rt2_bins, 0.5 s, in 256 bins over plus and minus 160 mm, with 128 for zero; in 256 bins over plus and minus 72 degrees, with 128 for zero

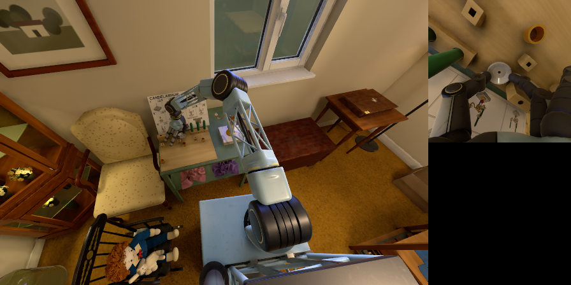R 780 356 821, -1 1 -100, -70 71 1, 36, tips 0 -30 176, 30 125 157, 0 29 178, -30 125 157. Base. Head -7 54. Camera 12 194 1741, 58 -7 -81, -13 -99 0

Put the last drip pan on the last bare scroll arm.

0 128 128 128 128 128 128 226 128 133 127 128 124 131 128 123 127 128 125 131 128 128 128 128 128
